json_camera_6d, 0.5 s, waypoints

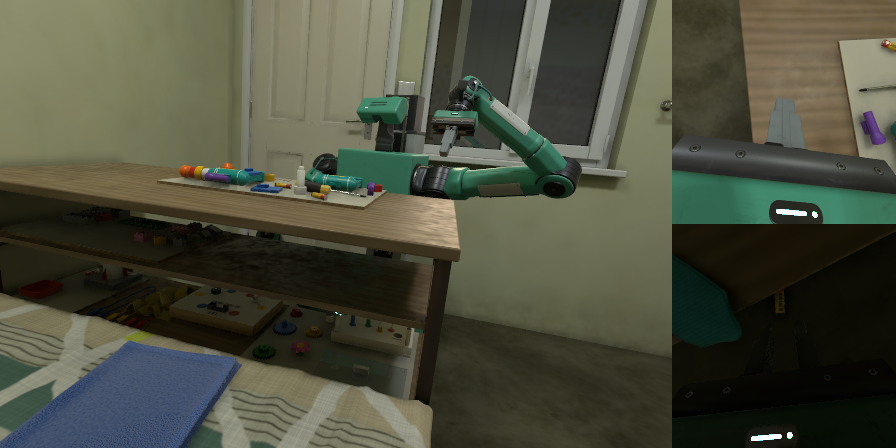R -127 540 1330, -27 95 -11, -84 -18 51, 24. L 283 -191 952, -39 85 -36, -85 -18 50, 0. Camera 921, 8 -97 -23
{"right": {"position": [-0.127, 0.540, 1.330], "rotation": [-0.470, -0.237, -0.850, -0.839, -0.179, 0.514], "gripper": 0.024}, "left": {"position": [0.283, -0.191, 0.952], "rotation": [-0.356, -0.498, -0.791, -0.848, -0.182, 0.497], "gripper": 0.000}}

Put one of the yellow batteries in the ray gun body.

{"right": {"position": [-0.132, 0.544, 1.339], "rotation": [-0.284, -0.238, -0.929, -0.930, -0.168, 0.328], "gripper": 0.024}, "left": {"position": [0.283, -0.190, 0.952], "rotation": [-0.357, -0.498, -0.790, -0.849, -0.181, 0.497], "gripper": 0.000}}
